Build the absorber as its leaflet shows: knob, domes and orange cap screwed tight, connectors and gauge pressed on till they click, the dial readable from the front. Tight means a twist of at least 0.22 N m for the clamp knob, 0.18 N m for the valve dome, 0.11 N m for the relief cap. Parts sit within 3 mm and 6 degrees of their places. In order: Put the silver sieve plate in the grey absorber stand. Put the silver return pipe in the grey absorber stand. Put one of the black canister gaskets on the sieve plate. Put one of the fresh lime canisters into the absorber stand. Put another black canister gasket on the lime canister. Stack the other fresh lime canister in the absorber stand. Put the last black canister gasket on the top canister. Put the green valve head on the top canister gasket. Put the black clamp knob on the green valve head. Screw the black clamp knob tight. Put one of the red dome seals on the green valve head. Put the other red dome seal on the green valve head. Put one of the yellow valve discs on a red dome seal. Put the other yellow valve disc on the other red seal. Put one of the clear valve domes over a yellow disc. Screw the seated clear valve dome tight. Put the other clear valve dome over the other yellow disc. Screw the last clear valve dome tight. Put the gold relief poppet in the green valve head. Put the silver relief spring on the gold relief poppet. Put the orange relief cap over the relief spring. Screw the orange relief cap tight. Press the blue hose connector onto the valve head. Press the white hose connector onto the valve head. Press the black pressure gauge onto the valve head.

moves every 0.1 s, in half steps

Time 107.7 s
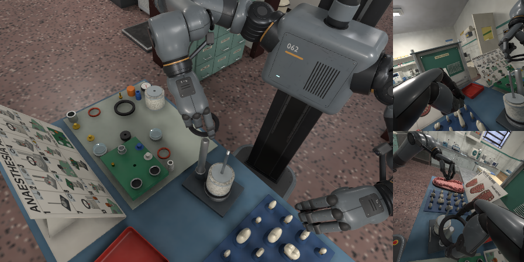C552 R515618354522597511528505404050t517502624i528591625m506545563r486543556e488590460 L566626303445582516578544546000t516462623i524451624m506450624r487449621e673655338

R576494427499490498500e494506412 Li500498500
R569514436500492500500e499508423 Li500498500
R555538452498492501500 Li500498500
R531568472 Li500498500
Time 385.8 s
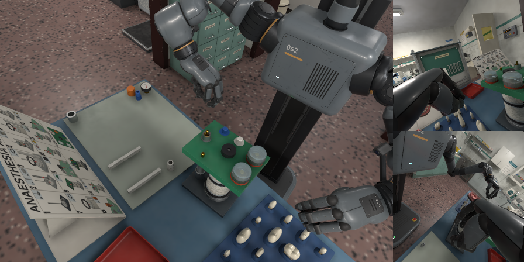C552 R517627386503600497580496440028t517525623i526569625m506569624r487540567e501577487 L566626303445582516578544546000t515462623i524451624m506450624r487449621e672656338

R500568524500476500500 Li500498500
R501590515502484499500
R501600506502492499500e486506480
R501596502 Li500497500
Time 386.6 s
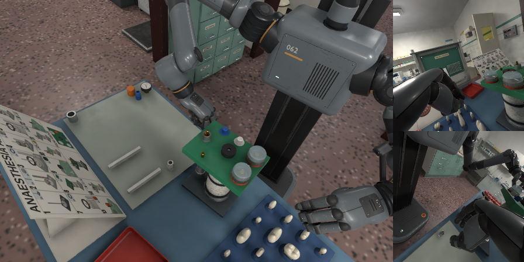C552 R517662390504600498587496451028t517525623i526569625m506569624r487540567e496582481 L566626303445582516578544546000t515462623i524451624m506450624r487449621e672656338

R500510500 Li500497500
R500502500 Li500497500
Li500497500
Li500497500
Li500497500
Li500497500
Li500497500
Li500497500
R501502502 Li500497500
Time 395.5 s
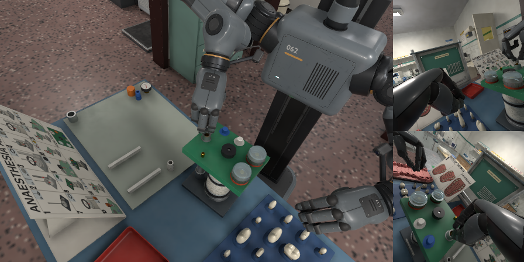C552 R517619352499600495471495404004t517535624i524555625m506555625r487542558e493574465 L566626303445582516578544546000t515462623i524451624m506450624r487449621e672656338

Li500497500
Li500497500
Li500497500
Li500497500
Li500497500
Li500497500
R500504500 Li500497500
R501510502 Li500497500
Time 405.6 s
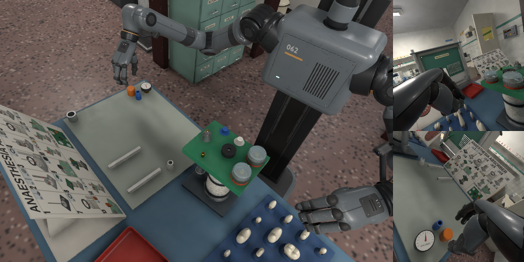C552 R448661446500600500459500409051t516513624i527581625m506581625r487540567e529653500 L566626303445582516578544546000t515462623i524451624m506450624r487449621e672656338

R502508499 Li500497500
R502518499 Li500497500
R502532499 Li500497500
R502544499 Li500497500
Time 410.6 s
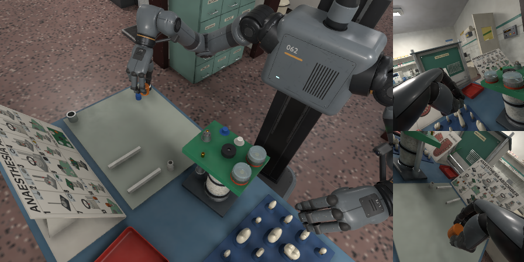C552 R469648417500600500465500406023t517524624i525564625m506564624r486543556e523653495 L566626303445582516578544546000t515462623i524451624m506450624r487449621e672656338

R558452422497494499500
R557452420500494500500 Li500497500
R557452420500494500500 Li500497500
R558452422497494499500 Li500497500
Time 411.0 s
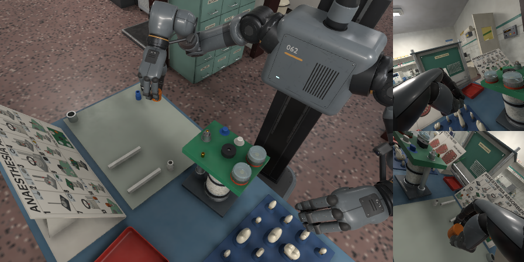C552 R482638400500600500469500405023t517524624i525564625m506564624r486543556e513648489 L566626303445582516578544546000t515462623i524451624m506450624r487449621e672656338

R558450422497494499500 Li500497500
R558452422497494499500 Li500497500
R558452422498494501500e446460433 Li500497500
R557452420500494500500e449456425 Li500497500
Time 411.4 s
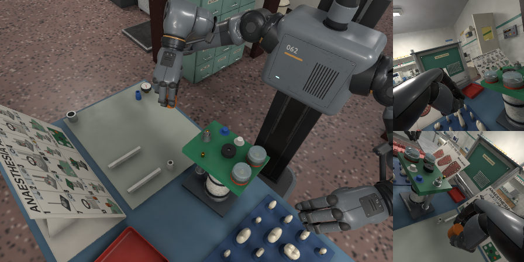C552 R494627383499600500473500404023t517524624i525564625m506564624r486543556e500640476 L566626303445582516578544546000t515462623i524451624m506450624r487449621e672656338

R557450420499494498500e453452418 Li500497500
R557450420497494499500e462454414 Li500497500
R558452422497494499500 Li500497500
R560450421497494499500 Li500497500
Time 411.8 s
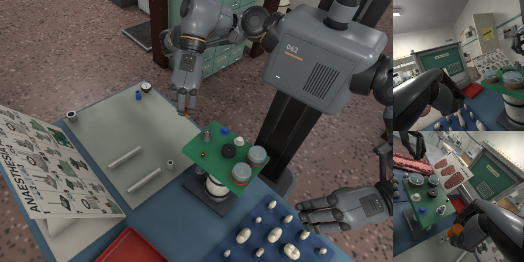C552 R507616366499600500477500403023t517524624i525564625m506564624r486543556e491629457 L566626303445582516578544546000t515462623i524451624m506450624r487449621e672655338

R558454422497494499500e482448415 Li500497500
R548470433497494499500e489448439 Li500497500
R538490449e496468458 Li500497500
R520510473 Li500497500
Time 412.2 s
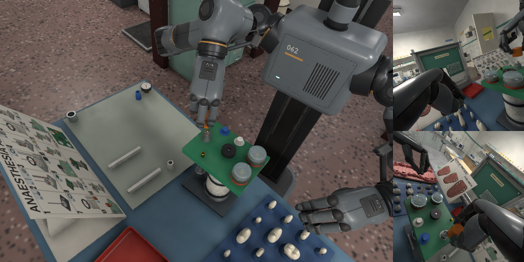C552 R517612353499600500479500402023t517524624i525564625m506564624r486543556e489618443 L566626303445582516578544546000t515462623i524451624m506450624r487449621e672656338

R506522490 Li500498500
R499518498
hold
Li500497500
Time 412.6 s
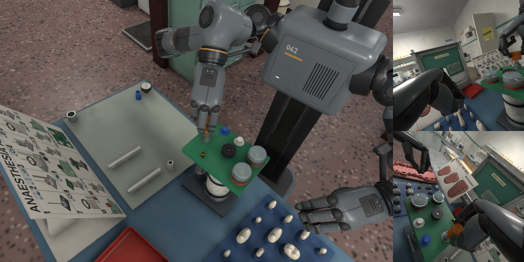C552 R517614352500600499479499402023t517524624i525564625m506564624r486543556e489620443 L566626303445582516578544546000t515462623i524451624m506450624r487449621e672656338

Li500497500
Li500497500
Li500497500
Li500497500
Li500497500
Li500497500
R501508502498500496500 Li500497500
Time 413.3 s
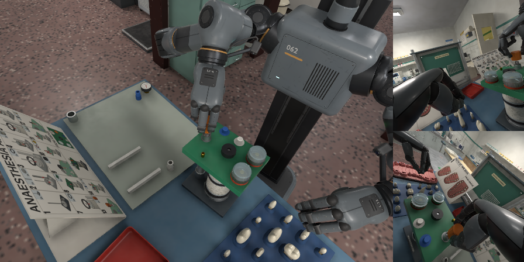C552 R517614352500600499480499402023t517524624i525564625m506564624r486543556e489620443 L566626303445582516578544546000t515462623i524451624m506450624r487449621e672656338

R503518501499500494500 Li500497500
R500524500498500492500 Li500497500
R501524497498500492500 Li500497500
R500520500 Li500497500
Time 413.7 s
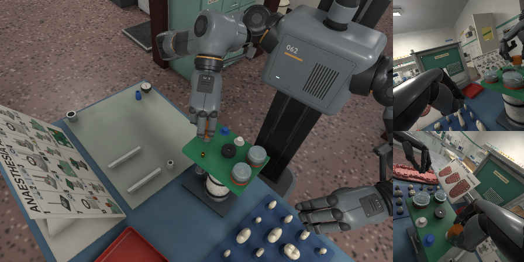C552 R517620352506600498479499402023t517524624i525564625m506564624r486543556e490624445 L566626303445582516578544546000t515462623i524451624m506450624r487449621e672656338

R500514500 Li500497500
R500508500 Li500497500
Li500497500
Li500497500
Li500498500
hold
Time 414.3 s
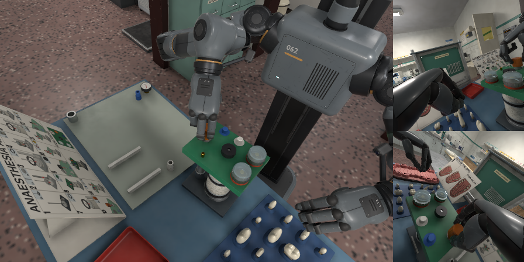C552 R517621352506600498479499402023t517524624i525564625m506564624r486543556e490625446 L566626303445582516578544546000t515462623i524451624m506450624r487449621e672656338

R500504500
R500508500 Li500497500
Li500497500
Li500497500
R500504500 Li500497500
Li500497500
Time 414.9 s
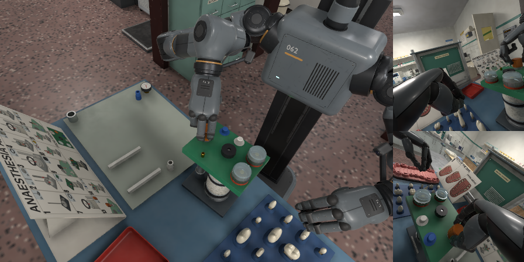C552 R517622352506600498479499402023t517524624i525564625m506564624r486543556e490625447 L566626303445582516578544546000t515462623i524451624m506450624r487449621e672656338

R500504500500506500500 Li500497500
R500504500504538498500 Li500497500
R497504499505574497500t502516496i499490497m500495499 Li500497500
R499504498505590497500e489434468 Li500497500
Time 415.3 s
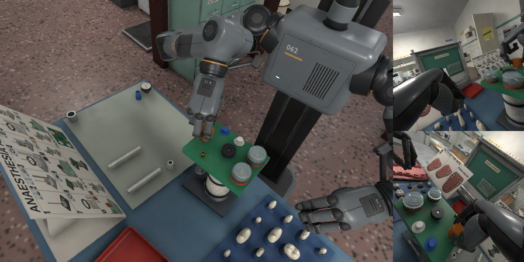C552 R517622352506600498461500408023t517524624i525564625m506564624r486543556e490623443 L566626303445582516578544546000t515462623i524451624m506450624r487449621e672656338

R499504498507596497500e484392470 Li500497500
R497506499508596498500e493382461 Li500497500e500502500
R496506502508596498500t503515496i499491497e504386456 Li500497500
R496506502508594498500e516382455 Li500497500
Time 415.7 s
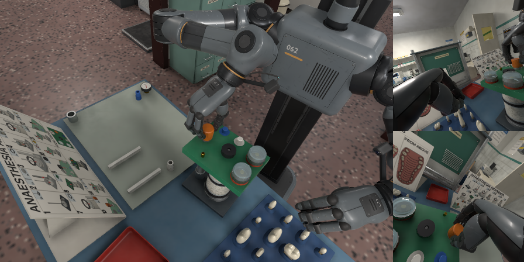C552 R516622352506600498407504464024t516524624i525563625m506564624r486543556e488599435 L566625303445582516577544546000t515462623i524451624m506450624r487449621e672656338

R496506502507594497500t502515497m500496499e530374455 Li500497500
R497506504507596497500e542376458 Li500497500
R497506504506590499500m500497499e547396460 Li500498500
R497506504504556500500e532442474
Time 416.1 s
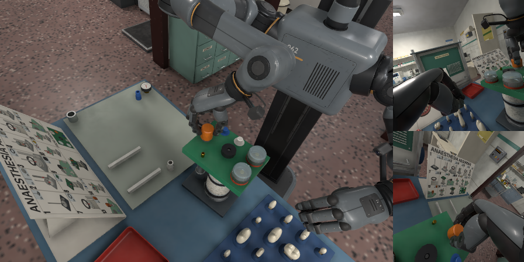C552 R516622352505600497405506532024t516523624i525563625m506563624r486543556e496574426 L567626303445582516577544546000t515462623i524451624m506450624r487449621e672656338

R497504504502520499500
Li500497500
Li500497500
R498506501t502512498i500495499m500498500 Li500497500
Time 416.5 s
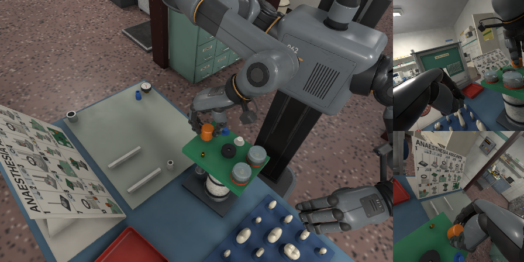C552 R516622352505600497409506540024t516523624i525562625m506563624r486543556e498571425 L566626303445582516577544546000t515462623i524451624m506450624r487449621e672656338

R498506501502502499500t501504500i500498500m500499500e503494501 Li500497500
Rt500499500i500501500m500501500e505488502 Li500497500
R498506501501498497500t500499500i500501500m500502500 Li500497500
R501506502502494499500t500499500i500502500m500503500e504486505 Li500497500
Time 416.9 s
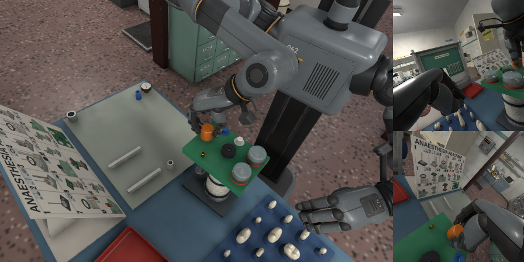C552 R516622352506600498409506540027t516520624i525563625m506564624r486543556e498570425 L566626303445582516577544546000t515462623i524451624m506450624r487449621e672656338

R506502499503498505500t500499500i500503500m500503500e513478494 Li500497500
R511498499503494512500t500496499i501507500m500507500r500499502e519474489 Li500497500
R509500500502458508500t500493499i501512500m500510500r500499505e509470520 Li500497500
R504500500499416503500t500496499i501511499m500509500r500499505e487482561 Li500497500
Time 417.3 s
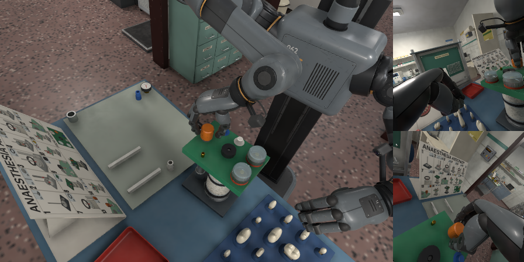C552 R517623352500600500404500527038t516517624i526571625m506571624r487542558e501564426 L566626303445582516578544546000t515462623i524451624m506450624r487449621e672656338

R502498504498396501500t501500500i501507500r500499505 Li500497500
R500500504500392500500i500502500r500499505 Li500497500
R499500503499392498500r500499504e471526602 Li500497500
R501500502499390498500t500501500r500499503 Li500497500
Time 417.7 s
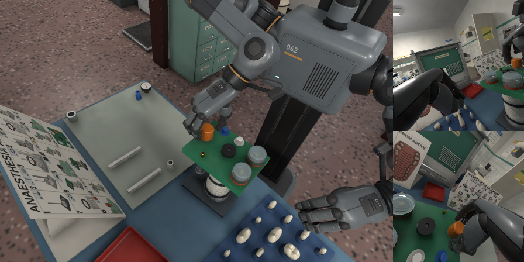C552 R517623353500600501409500460044t517516623i526577625m506576624r487541564e495567445 L566625304445582516578544546000t515462623i524451624m506450624r487449621e672656338

R503498501497390499500 Li500497500
R501498502497392499500r500500501 Li500498500
R497498504499398498500r500500501e504514565
R496498502499404498500
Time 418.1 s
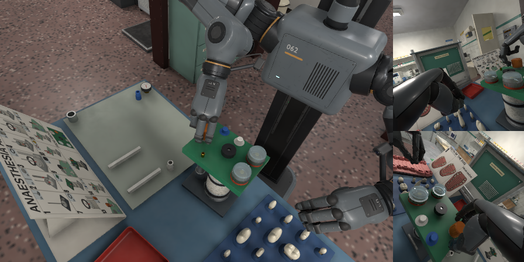C552 R517623353500600502475501403044t517517623i526577625m506576624r487540566e493572462 L566626303445582516578544546000t515462623i524451624m506450624r487449621e672656338

R497498499497406499500 Li500497500
R496498497497410499500 Li500497500
R496498497499410498500e482532471 Li500497500
R497498499501400497500 Li500497500
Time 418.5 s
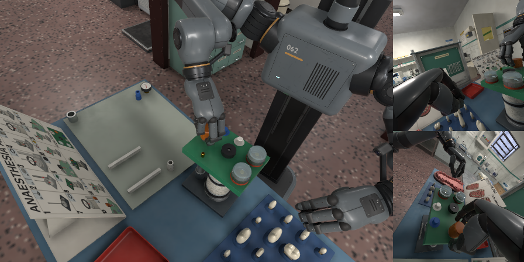C552 R517622353499600500543501410044t517517623i526577625m506576624r487540567e492576462 L566625303445582516577544546000t515462623i524451624m506450624r487449621e672656338

R498500501501394497500t500504500i500495500m500496500 Li500497500
R499500498499392498500t500505500 Li500497500
R501500497501408497500i500495500m500496500 Li500497500
R502498499501448497500t500504500i500495500m500496500 Li500497500
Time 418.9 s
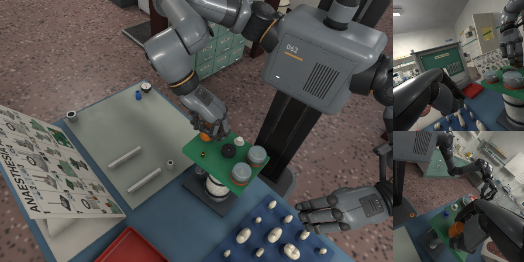C552 R517622353499600500593500464035t517521623i526572625m506573624r487540567e489583446 L566626303445582516578544546000t515462623i524451624m506450624r487449621e672656338

Rt500504500i500495500m500496500 Li500497500
Rt500504500i500495500m500496500 Li500497500
Rt500504500i500495500m500496500 Li500497500
Rt500504500i499495500m500501500 Li500497500
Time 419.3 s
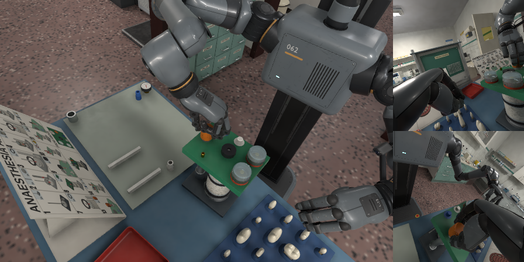C552 R517622353500600500596500470027t517525624i525567625m506569625r487540567e489584444 L566625303445582516578544546000t515462623i524451624m506450624r487449621e672656338

R499502498500504500500t500504500i500499500m500501500 Li500497500
R498502501500536500500t500503499i500498499m500498499 Li500497500
R498500501501578502500t500508498i500495498m500495499r500500497 Li500497500
R501500502500600500500t501512497i499492498m500493498 Li500498500
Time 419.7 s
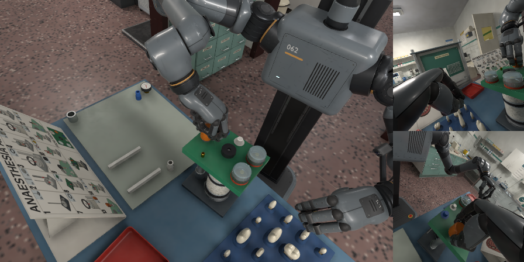C552 R517622353499600501583501444025t517527623i525567625m506569624r487540566e489582451 L566626303445582516578544546000t515462623i524451624m506450624r487449621e672656338

R502500499500604500500i499491498r500500497e514470577
R500500500500602500500r500500497
R500500500498596501500r500500497 Li500497500
R500500500498594501500r500500497 Li500497500
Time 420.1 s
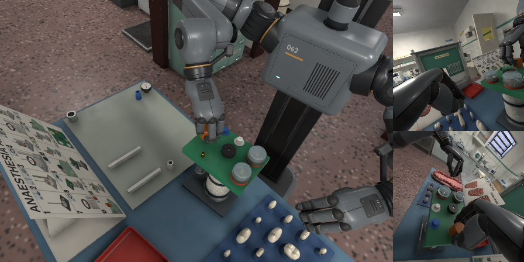C552 R517622353500600501530501405024t517527623i525566625m506568624r487540563e492577463 L566626303445582516577544546000t515462623i524451624m506450624r487449621e672656338

R500500500498596501500r500500497 Li500497500
R500500500500598500500e500486471 Li500497500
R500500500500604500500r500501497 Li500497500
R500500500501608502500 Li500497500
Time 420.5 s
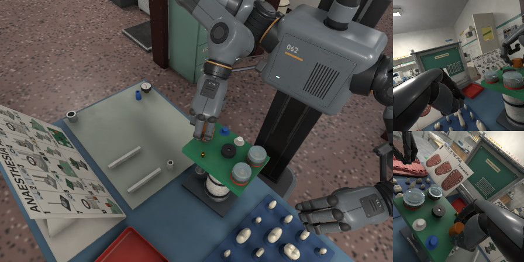C552 R517622352501600500450501413024t517527623i525566625m506568624r487541559e492575458 L566626303445582516578544546000t515462623i524451624m506450624r487449621e672655338

R500500500501608502500e508476405 Li500497500
R498500501502608504500r500501499 Li500497500
R498500501504610503500e526472395 Li500497500
R498502501503608501500t501507498i500495499m500497499e545448404 Li500497500
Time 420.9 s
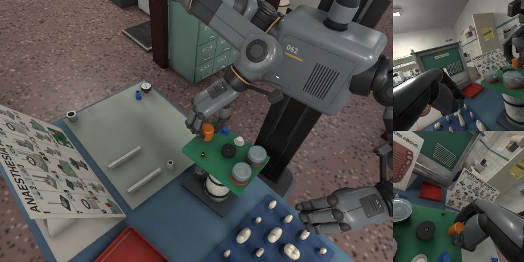C552 R517622352501600500403501478024t517527623i525566625m506568624r487542557e495570437 L566626303445582516578544546000t515462623i524451624m506450624r487449621e672656338

R498502501503606501500t500502500i500499500m500499500e568422419 Li500497500
R499500503502594504500t500499500i500501500m500501500r500499501e574422436 Li500497500
R499500503502552504500i500502500m500502500e551452467 Li500497500
R499500503t500499500i500502500m500503500 Li500497500
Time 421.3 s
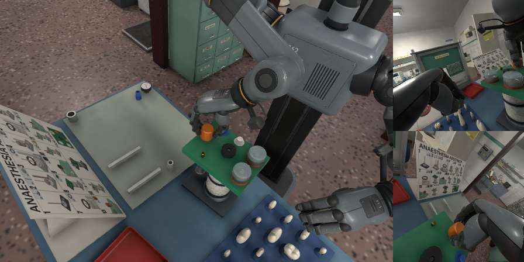C552 R517622352500600500407500538026t517525624i525567625m506568624r487542557e508555424 L566626303445582516577544546000t515462623i524451624m506450624r487449621e672656338

R498500505499502498500t500498500i500503500m500503500e512486501 Li500497500
R498500505499488498500t500493500i501508500m500507500r500500502e507484510 Li500497500
R501500502500448500500t500491500i501509500r500499505 Li500498500
R502500499500410500500i501506500r500499506
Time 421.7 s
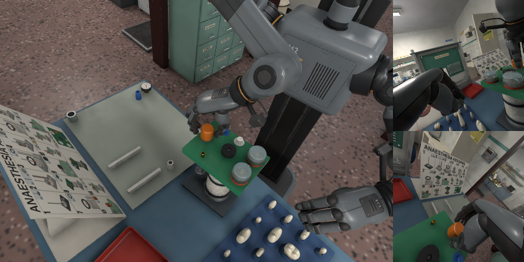C552 R517623352500600500403500524039t517519624i526575625m506575624r487541560e508553428 L566626303445582516578544546000t515462623i524451624m506450624r487449621e672656338

R503500501499394498500t500497500r500499506
R502498504497390499500r500500504 Li500497500
R502498504497390499500t500501500 Li500497500
R503500501499392498500 Li500497500
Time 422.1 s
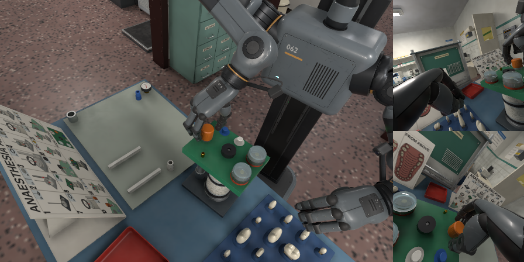C552 R517623353500600501411500455044t517516624i526577625m506576624r487540566e499560448 L566626303445582516578544546000t515462623i524451624m506450624r487449621e672656338

R501500502499392498500r500500501e482538593 Li500497500
R499498503497394499500 Li500497500
R499496503497400499500 Li500497500
R498498501497408499500 Li500497500
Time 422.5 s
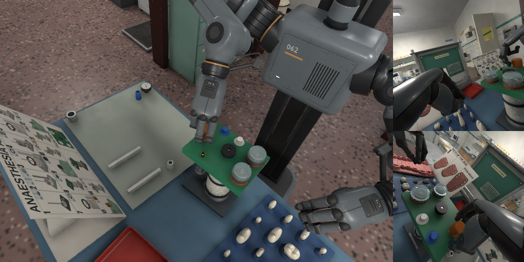C552 R517623353500600501478501402044t517516624i526577625m506576624r487540567e496567463 L566625303445582516578544546000t515462623i524451624m506450624r487449621e672656338

R497498499497412499500 Li500497500
R496500497499414498500 Li500497500
R497498499499412498500e482530471 Li500497500
R497498499499406498500 Li500497500
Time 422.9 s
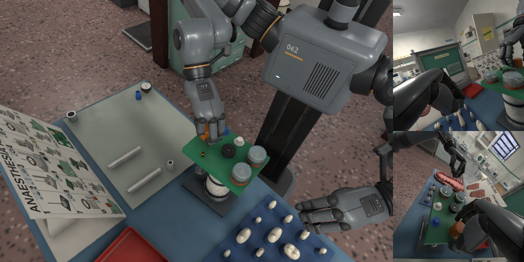C552 R517623353499600500543501410044t517516624i526577625m506576624r487540567e494571462 L566626303445582516577544546000t515462623i524451624m506450624r487449621e672656338

R497500499501400497500t500504500i500495500m500497501 Li500497500
R499498498501392497500t500505500i499494500m500496501 Li500497500
R501498497501404497500t500505500i499494500m500495500 Li500497500
R502498499501446497500t500504500i499494500m500494500 Li500497500
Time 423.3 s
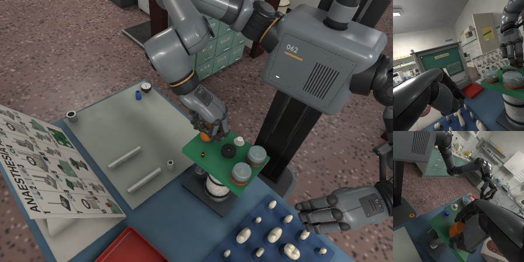C552 R517623353499600500593500462035t517520624i526572625m506573625r487540567e490578447 L566626303445582516578544546000t515462623i524451624m506450624r487449621e672656338

Rt500504500i499494500m500494500 Li500498500
R500498504500498500500t500504500i499493500m500495500
Rt500504500i499493500m500499500
Rt500505500i500498499m500499499 Li500497500
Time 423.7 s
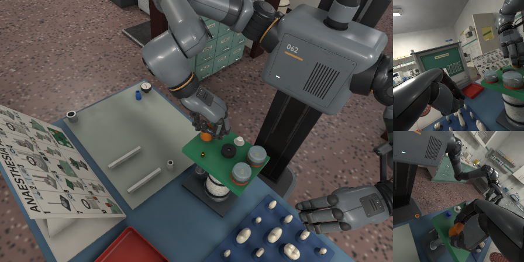C552 R517622353500600500595500470027t517524624i525566625m506569625r487540567e490579445 L566625303445582516577544546000t515462623i524451624m506450624r487449621e672656338

Rt500505500 Li500497500
R498500501500514500500t500504499i500494499m500496499 Li500497500
R500500500500554500500t500508498i499491498m500493498r500500497e504482547 Li500497500
R500500500501590502500t501512496i499488497m500491497 Li500497500
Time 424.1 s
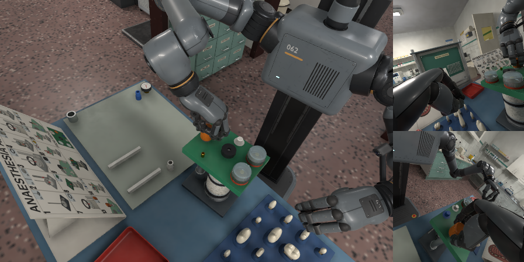C552 R517623353500600500588500453024t517526624i525565625m506568625r487540566e491577449 L566626303445582516578544546000t515462623i524451624m506450624r487449621e672656338

R498500501500604500500r500500497 Li500497500
R498500501498602501500i499490497r500500497e520470570 Li500497500
R498500501498598501500r500500497 Li500497500
R498500501498592501500r500500497 Li500497500
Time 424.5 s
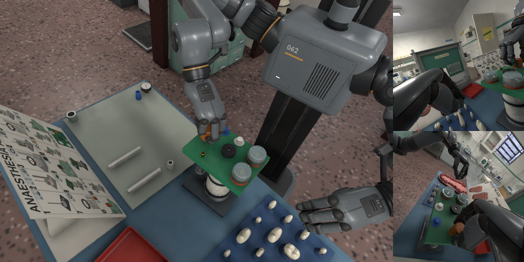C552 R517623353500600501533501406023t517527623i525565625m506568625r487540562e494571463 L567626303445582516577544546000t515462623i524451624m506450624r487449621e672656338

R499500503498590501500r500500497 Li500497500
R497500504500590500500 Li500497500
R497500504500594500500r500501497e503480474 Li500497500
R499500503501600502500 Li500497500
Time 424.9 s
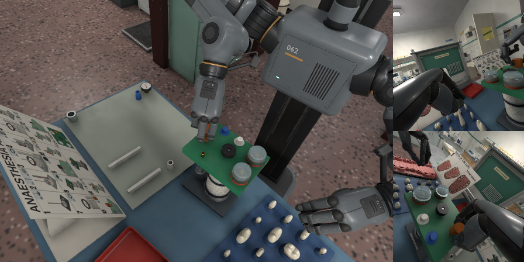C552 R517623352501600501475501403023t517527623i525565625m506568625r487540559e495568462 L566626303445582516577544546000t515462623i524451624m506450624r487449621e672656338

R497500504501608502500 Li500497500
R497500504501610502500r500501499e516464408 Li500497500
R497500504501608502500 Li500497500
R498500505501608502500e539458400 Li500498500
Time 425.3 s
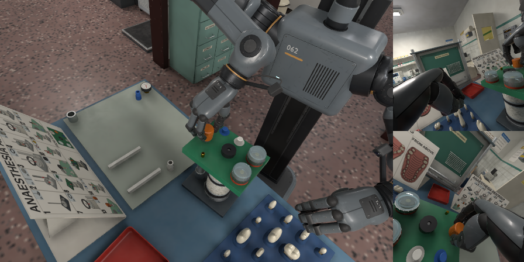C552 R517623352501600500413501450023t518527623i525565625m506568624r487542557e498562444 L566626303445582516578544546000t515462623i524451624m506450624r487449621e672656338

R498500505504608503500t500507499i499494499m500496499
R498500505504608503500t500502500i500499500m500499500e554466408
R500500504503592501500t499500500i500501500m500501500e562456431 Li500497500
R501500506503550501500t500500499i500502500m500502500e546464465 Li500497500
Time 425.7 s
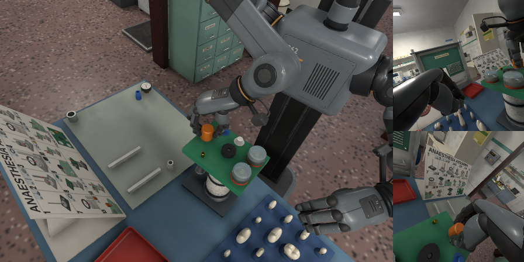C552 R517623352501600499406501534025t518525624i525566625m506568625r487542557e509553426 L566626303445582516578543546000t515462623i524451624m506450624r487449621e672656338

Rt500499500i500503500m500503500 Li500497500
Rt500498500i500503500m500503500 Li500497500
R499500503500484500500t499493500i501510499m500508500r500499503 Li500497500
R500500500500444500500t499491500i501510499r500499505e484498541 Li500497500
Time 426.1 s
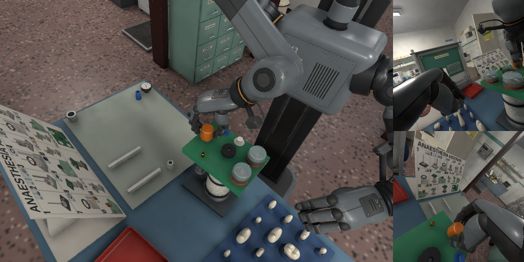C552 R517623353500600500407500536033t518522623i526571625m506572625r487542557e511551426 L566626303445582516578544546000t515462623i524451624m506450624r487449621e672656338

R502500499500408500500i501507500r500498506 Li500497500
R504498503499394498500t499498500i500502500r500499506 Li500497500
R502498504497390499500t500501500r500500505 Li500497500
R502500504497392499500i500499500 Li500497500
